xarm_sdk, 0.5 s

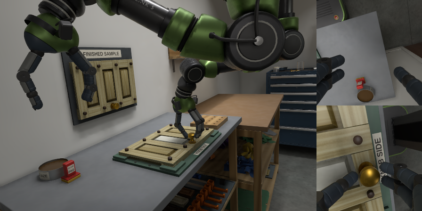R 341 -12 53, -23 2 -97, -97 10 23, 33, tips 0 -26 145, 12 24 146, -12 25 146. L 390 440 272, 0 0 -100, 36 93 0, 74, tips 0 46 146, 12 -45 147, -12 -45 146. Base. Camera 3 678 320, 56 -81 -19, -83 -55 -9
right.set_servo_cartesian([340.6, -12.1, 52.7, 166.7, -0.2, -96.0])
right.set_gripper_position(224)
right.move_thumb(0.0, -25.5, 145.3)
right.move_index(11.5, 24.3, 146.2)
right.move_middle(-11.5, 25.1, 146.3)
left.set_servo_cartesian([390.1, 439.8, 272.1, 179.7, 0.0, 159.0])
left.set_gripper_position(498)
left.move_thumb(0.0, 46.2, 145.8)
left.move_index(11.5, -44.6, 146.8)
left.move_middle(-11.5, -45.0, 146.4)
base.move(0.0, 0.0, 0.0)

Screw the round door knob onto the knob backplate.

right.set_servo_cartesian([341.7, -10.4, 52.8, 166.2, 0.0, -59.9])
right.set_gripper_position(225)
right.move_thumb(0.0, -25.3, 145.2)
right.move_index(11.5, 24.4, 146.5)
right.move_middle(-11.5, 25.2, 146.2)
left.set_servo_cartesian([389.9, 439.9, 272.1, 179.7, 0.0, 159.0])
left.set_gripper_position(501)
left.move_thumb(0.0, 46.0, 145.8)
left.move_index(11.5, -45.0, 146.8)
left.move_middle(-11.5, -45.0, 147.2)
base.move(0.1, 0.1, 0.0)
